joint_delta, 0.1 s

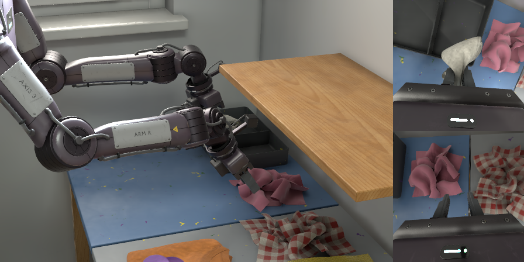R joints 32 12 -41 66 -23 -48 49, 650 -53 85, 54 16 -83, 25 -97 -2, 38. L joints 19 -1 -6 78 6 -79 20, 614 195 113, 31 1 -95, 34 -94 10, 14. Torso joints 844. Base. Camera 300 -1371 845, 15 90 -42, 99 -16 1

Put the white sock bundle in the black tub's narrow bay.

R499501500503500499501500 L557512506398468598469498 B500500500
